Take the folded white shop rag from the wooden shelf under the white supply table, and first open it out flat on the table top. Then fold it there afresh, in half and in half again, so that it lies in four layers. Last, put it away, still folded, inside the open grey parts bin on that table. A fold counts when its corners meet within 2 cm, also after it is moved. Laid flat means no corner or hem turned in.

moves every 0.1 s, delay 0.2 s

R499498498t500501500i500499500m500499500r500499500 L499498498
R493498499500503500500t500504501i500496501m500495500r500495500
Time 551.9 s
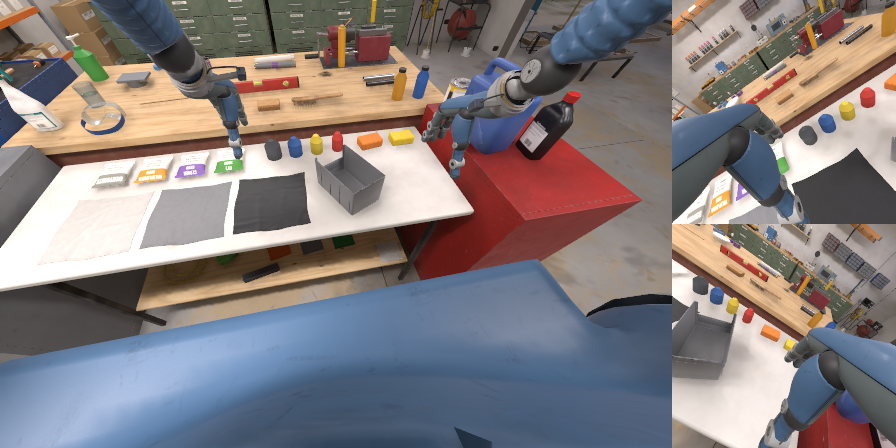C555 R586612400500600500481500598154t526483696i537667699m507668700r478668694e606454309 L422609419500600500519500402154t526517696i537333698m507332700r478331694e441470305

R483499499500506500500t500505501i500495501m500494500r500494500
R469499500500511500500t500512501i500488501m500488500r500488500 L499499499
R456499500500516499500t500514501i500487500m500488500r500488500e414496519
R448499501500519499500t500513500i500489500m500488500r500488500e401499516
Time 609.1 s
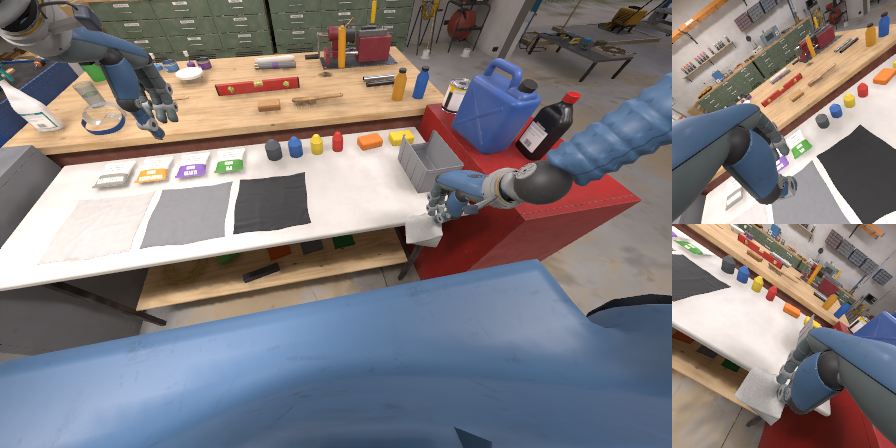C555 R585641362499600500481500598000t527569695i537592699m507589698r478587694e638479313 L392580387500600500507500400048t527462698i537389699m507388699r478387694e410444271

R476437524500506499500 L509531495501507499500
R469443529500510499500 L508531495501507499500
R461450534500512499500 L508531496500507499500
R456457535500513499500 L509532495500508499500
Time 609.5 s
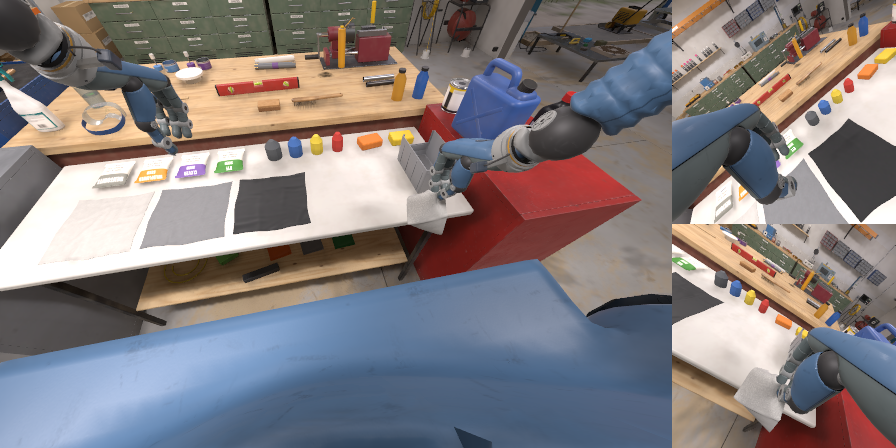C555 R580620369500600500485500599000t527569695i537592699m507589698r478587694e624458302 L395591386499600500498500400048t527463698i537389699m507388699r478387694e399448274

R451464536501513500500 L510532495500508499500
R448470533502514500500e402486502 L510531495501508499500
R451477528501516501500e407495501 L510530495501507499500
R457484522501518501500e409501499 L509529495501507499500
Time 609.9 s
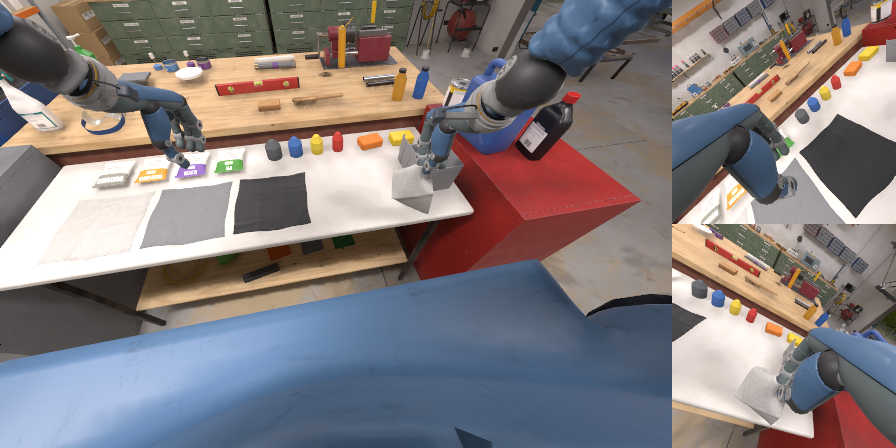C555 R567607380500600499501501600000t527569695i537592699m507589698r478587694e592444300 L399602385500600499489499401048t527463698i537389699m507388699r478387694e390455277

R467490515500517502500e418506498 L508524495500506499500
R475494510500514502500e429510497 L507519496500505500500
R481496508500511502500e435512496 L506514497501504500500
R484497506500510501500e427518492 L507513497501503500500
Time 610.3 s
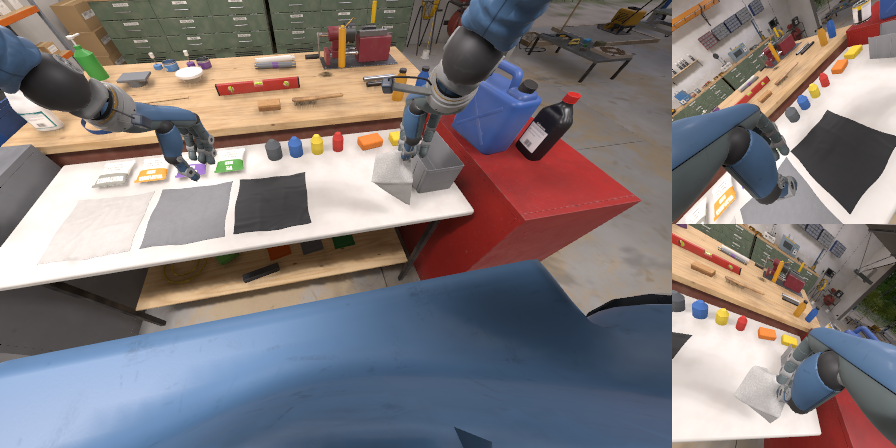C555 R554602387499600498519502598000t527569695i537592699m507589698r478587694e560442298 L402611384500600500482500402048t527463698i537389699m507388699r478387694e382462281

R484496509502509501500e441517495 L506512498501503499500
R484496510503508501500e482509505 L505510498500503499500
R487497506501507501500e523500516 L504509498
R491500502499507501500e537499520 L504507498500502500500
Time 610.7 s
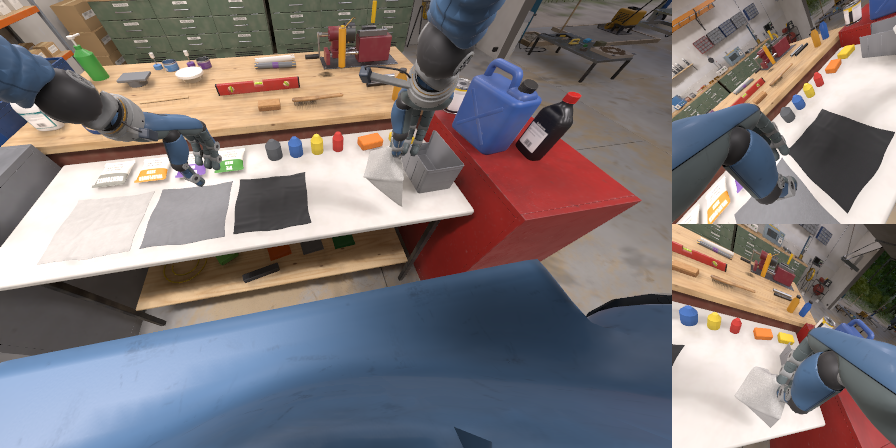C555 R547601391497600499532502595000t527569695i537592699m507589698r478587694e539446294 L404617383500600500477500403048t527463698i537389699m507388699r478387694e378466282

R493501499498507501500e532500520 L505507498500502500500
R491500500498506501500e524503519 L504507498500502500500
R489499501499506502500e520504519 L503508498500502500500
R485499504499508502500e517507521 L503508498500503500500
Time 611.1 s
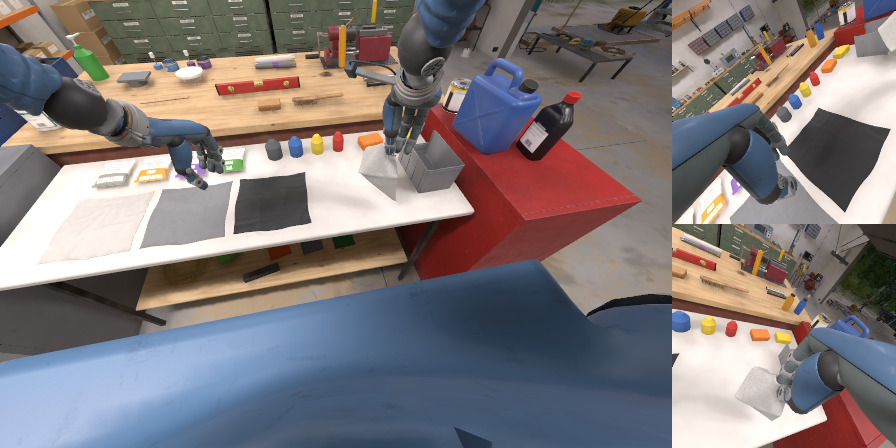C555 R542601392497600499540502592000t527569695i537592699m507589698r478587694e545445297 L405620383500600500475500403048t527463698i537389699m507388699r478387694e375469283

R477499508499513502500e510512525 L505510498501503500500
R467500511498518503500e502518528 L505511498501503500500
R460501512497522503500e493522531
R457501512497523503500e487525531 L502503499500501500500
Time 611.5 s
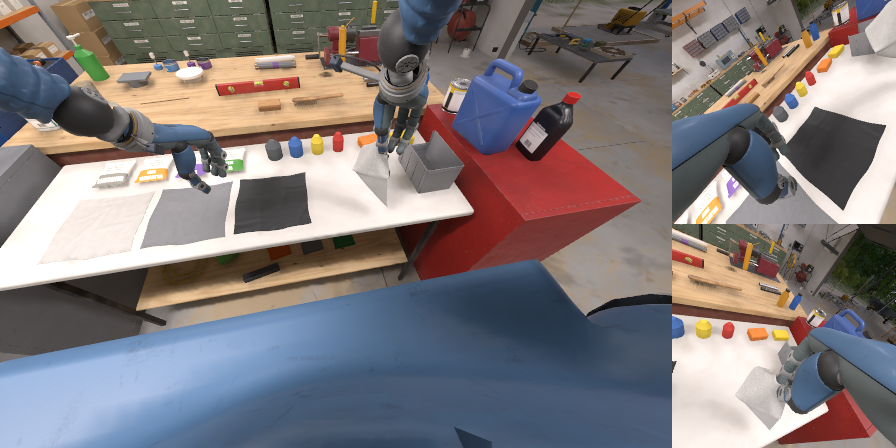C555 R536601394495600498551504586000t527569695i537592699m507589698r478587694e550446301 L406624382500600500472500404048t527463698i537389699m507388699r478387694e373472285

R457501512497523503500e482527531
R458501512498523503500
R459501513498523504500
R458501513498523504500
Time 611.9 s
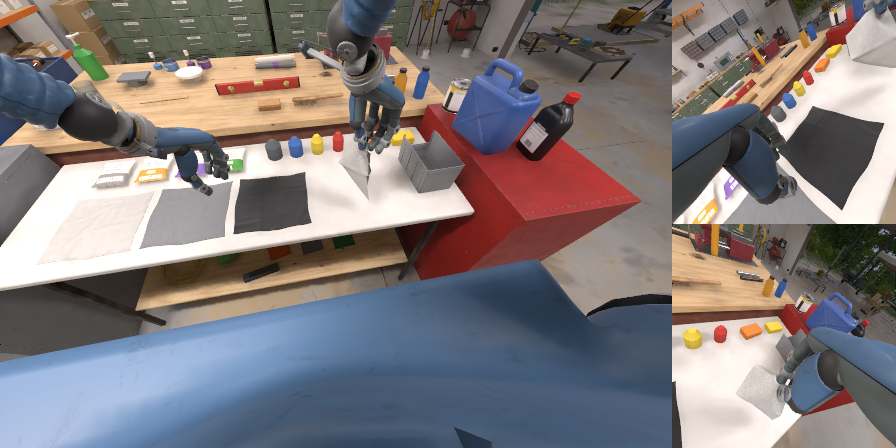C555 R524601398493600497570507571000t527569695i537592699m507589698r478587694e546452308 L406625382500600500471500404048t527463698i537389699m507388699r478387694e372474285

R458501513498522504500e487538537
R457501513499522503500e493543542
R458501513499522503500e493546542
R459501513499523504500e492550541
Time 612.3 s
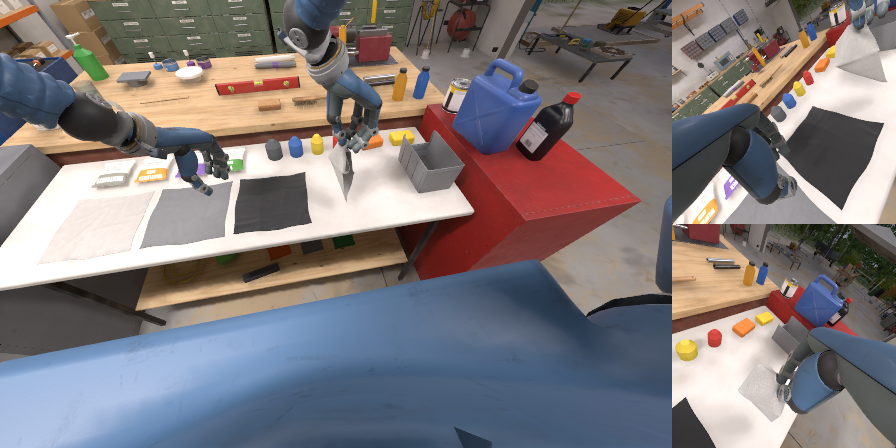C555 R508602403489599497588512546000t527569695i537592699m507589698r478587694e539461317 L406625382500600500471500404048t527463698i537389699m507388699r478387694e372474285

R459501513498523504500e490554540
R462501512499522504500e486554535
R468501510499518504500e488550530
R477501508500513503500e492541523
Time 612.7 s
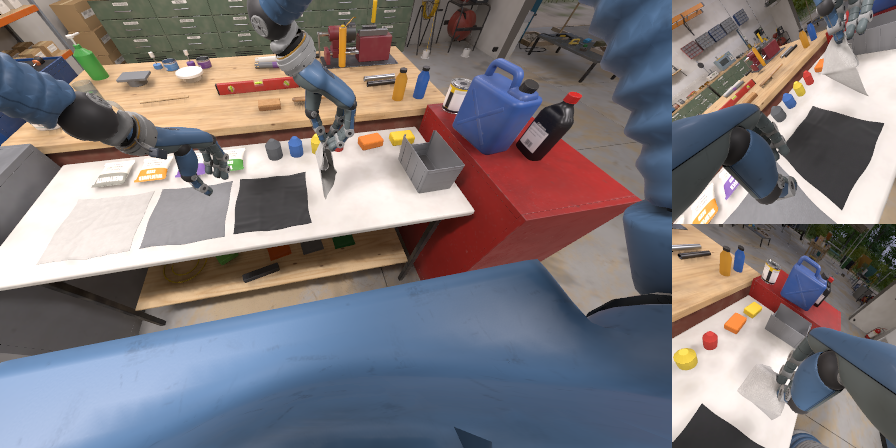C555 R493602408486599498597514520000t527569695i537592699m507589698r478587694e536475328 L407625382500600500471500404048t527463698i537389699m507388699r478387694e372474285

hold
hold
R501498500501500502500
R502498499
